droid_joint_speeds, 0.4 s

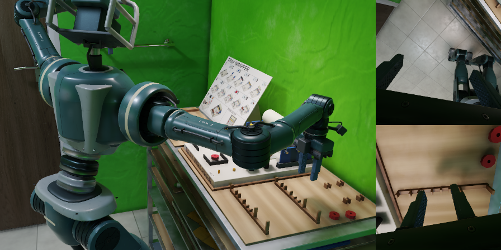R joints 74 93 -67 91 -89 96 20, 351 -568 103, 0 1 -100, -38 -93 -1, 40. L joints 2 134 10 94 135 -96 10, 356 412 328, 0 0 -100, 0 -100 0, 110. Torso joints 356. Base. Camera -633 -933 640, 71 60 -37, 66 -75 3

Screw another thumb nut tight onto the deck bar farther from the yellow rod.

[-0.15, 0.05, -0.08, -0.56, 0.01, -0.22, -1.26, 0.64, 0.00, 0.00, 0.00, 0.00, 0.00, 0.00, 0.00, 0.00, 0.000, 0.000, 0.000, 0.000]
